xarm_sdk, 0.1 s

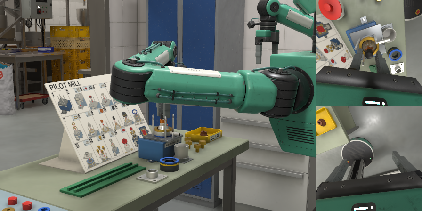R 417 -284 304, 0 0 -100, 0 -100 0, 110. L 480 262 150, 0 0 -100, -95 30 0, 32. Camera -549 1366 440, 68 -71 -17, -72 -69 0
right.set_servo_cartesian([417.4, -283.8, 304.3, 180.0, 0.1, 0.0])
right.set_gripper_position(850)
left.set_servo_cartesian([479.9, 262.2, 149.9, -180.0, -0.2, -107.3])
left.set_gripper_position(250)

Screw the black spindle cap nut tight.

right.set_servo_cartesian([417.3, -283.7, 303.9, 180.0, 0.0, 0.0])
left.set_servo_cartesian([479.6, 262.2, 150.0, -180.0, -0.2, -78.3])
